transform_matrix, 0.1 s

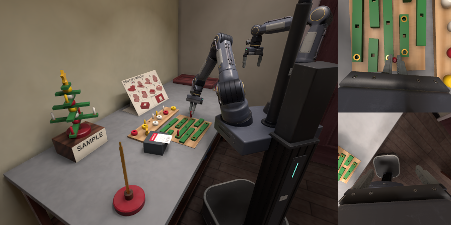R 407 -181 376, 0 0 -100, 0 -100 0, 110. L 407 256 71, -26 33 -91, 79 62 0, 11. Base. Camera -653 719 656, 86 -24 -45, -28 -96 -1
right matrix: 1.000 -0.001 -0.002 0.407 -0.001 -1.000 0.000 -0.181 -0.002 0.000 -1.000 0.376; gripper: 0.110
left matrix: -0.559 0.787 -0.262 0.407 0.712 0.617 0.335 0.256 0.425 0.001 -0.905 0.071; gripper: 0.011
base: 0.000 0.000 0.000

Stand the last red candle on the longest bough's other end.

left matrix: -0.559 0.786 -0.263 0.394 0.712 0.618 0.334 0.247 0.425 -0.001 -0.905 0.066; gripper: 0.000
